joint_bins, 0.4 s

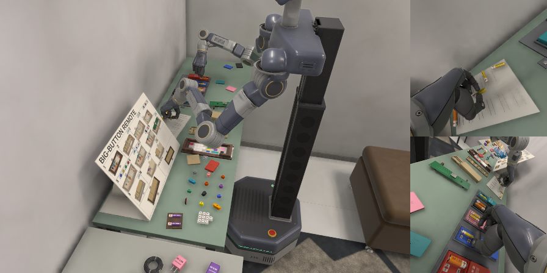R joints 63 56 -53 64 79 -108 -97, 462 -404 71, 0 0 -100, 0 100 0, 4, tips 18 33 107, 18 61 108, 6 44 74, -10 40 66, -21 39 60. L joints 21 47 -75 88 19 -79 56, 537 15 32, -8 0 -100, -100 4 8, 0, tips 18 -35 106, 19 -56 108, 6 -44 66, -10 -40 59, -22 -40 53. Torso joints 576. Base. Camera 164 1177 915, 13 -76 -63, -98 -19 3

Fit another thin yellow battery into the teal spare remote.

128 128 128 128 128 128 128 10 128 128 128 128 128 128 128 128 128 128 128 128 128 128 128 128 137 123 141 144 142 99 0 128 128 128 128 128 128 128 128 128 128 127 128 128 127 128 128 128 128 128
